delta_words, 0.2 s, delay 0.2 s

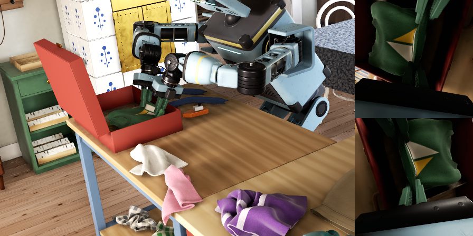R -210 709 1916, -21 90 -39, -80 -39 -46, 10. L -154 710 1824, -44 90 1, 80 39 47, 8. Base. Camera 791, -4 38 93, 99 11 0

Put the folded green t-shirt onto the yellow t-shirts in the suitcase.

R right 6 down 10 away 4 tipright 1 close 4 L right 7 down 11 away 4 tipright 1 close 4 B500500500
